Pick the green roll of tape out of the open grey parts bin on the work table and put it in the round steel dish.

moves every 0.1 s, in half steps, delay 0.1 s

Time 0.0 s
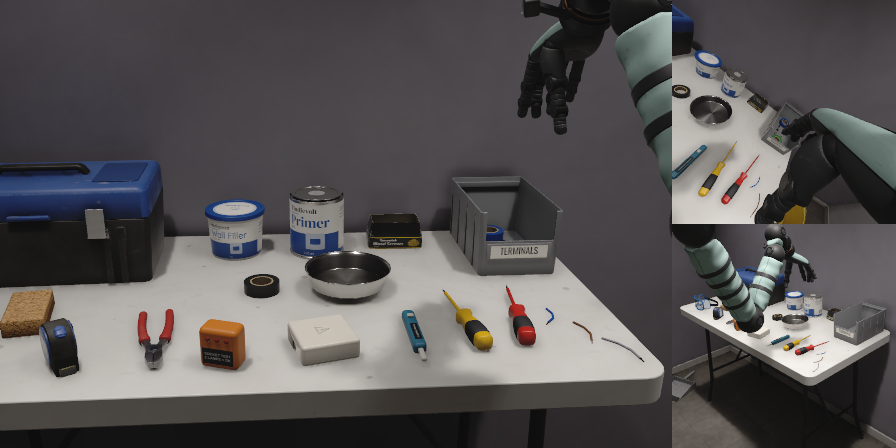C519 R572544484500600500493500600096t515488623i526605624m505606625r484606622l460602603e596556411

hold
Rm500498500
Rm500481499r501490501l500498501
Rm500456485r504458494l505476507
Rm500446462r505437467l511447495
Ri500499500m500460457r503451447l512441467
Rm500484470r501479455l507464454
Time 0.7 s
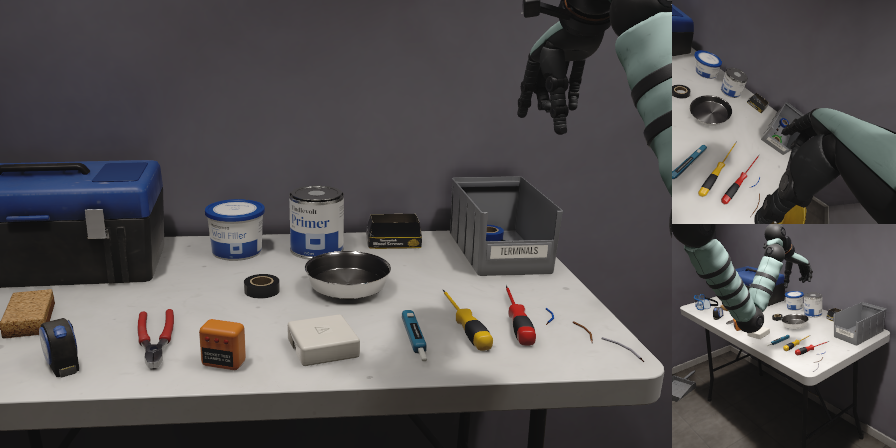C519 R572544484500600500493500600076t515488623i526605624m505552598r489549601l469559605e596556411

Rm500496488l501491467
Ri500501500m500499494r500500493l499502486
Rm500500496l500501494
Rm500500497 B503504495
B510514484
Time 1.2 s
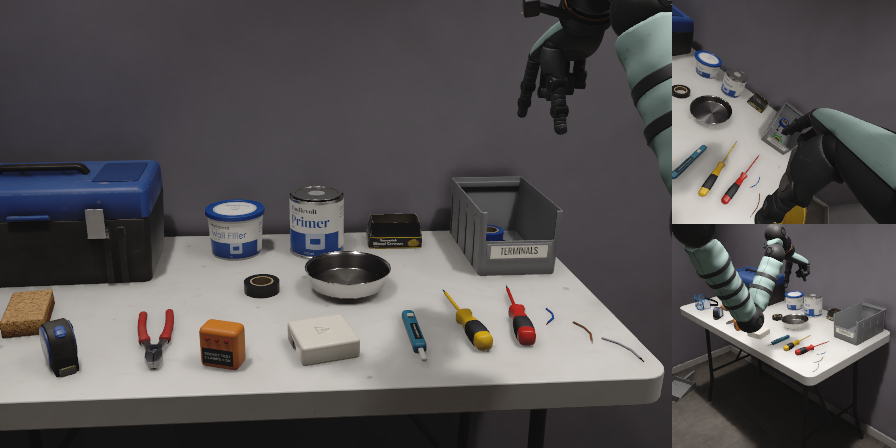C519 R572544484500600500493500600072t515488623i526605624m505544575r489540566l473538561e596556411

B518523474
B520525471
B514518479
hold
hold
